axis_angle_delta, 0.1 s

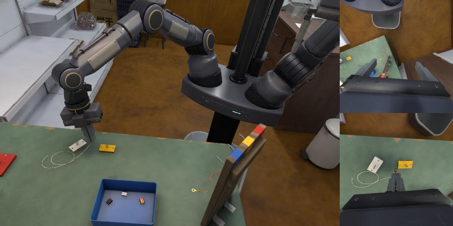R 634 -326 70, 2 21 -98, -53 83 16, 2. L 396 205 440, 0 0 -100, 0 100 0, 110. Base. Camera 976 101 634, -69 -31 -65, -47 88 8

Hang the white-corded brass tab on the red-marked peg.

right position: -0.4 1.3 1.1; rotation: 0.49 0.40 -0.77 10.2; gripper: 0.0
base: 0.0 0.0 0.0
